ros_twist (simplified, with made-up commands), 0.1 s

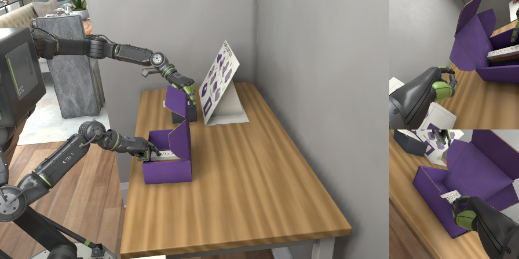R 438 -62 54, 19 9 -98, 89 41 22, 0, tips 33 83 88, 29 110 122, 6 40 64, -10 38 59, -22 37 55. L 593 250 127, 23 -24 -94, -65 68 -33, 0, tips 33 -78 95, 29 -110 121, 5 -40 64, -10 -38 59, -22 -37 54. Base. Camera 621 -1114 701, 0 89 -45, 100 -3 -6

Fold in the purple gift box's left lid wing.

right_twist: {linear: {x: 0.000, y: 0.000, z: 0.000}, angular: {x: 0.00, y: 0.00, z: 0.00}}
right_gripper: {position: 0.000}
right_thumb: {thumb_x: 0.000, thumb_y: 0.000, thumb_z: 0.000}
right_index: {index_x: 0.000, index_y: 0.000, index_z: 0.000}
right_middle: {middle_x: 0.000, middle_y: 0.000, middle_z: 0.000}
right_ring: {ring_x: 0.000, ring_y: 0.000, ring_z: 0.000}
right_little: {little_x: 0.000, little_y: 0.000, little_z: 0.000}
left_twist: {linear: {x: 0.022, y: -0.049, z: -0.011}, angular: {x: -0.08, y: -0.10, z: -0.45}}
left_gripper: {position: 0.000}
left_thumb: {thumb_x: 0.000, thumb_y: 0.000, thumb_z: 0.000}
left_index: {index_x: 0.000, index_y: 0.000, index_z: 0.000}
left_middle: {middle_x: 0.000, middle_y: 0.000, middle_z: 0.000}
left_ring: {ring_x: 0.000, ring_y: 0.000, ring_z: 0.000}
left_little: {little_x: 0.000, little_y: 0.000, little_z: 0.000}
cmd_vel: {linear: {x: 0.000, y: 0.000}, angular: {z: 0.00}}
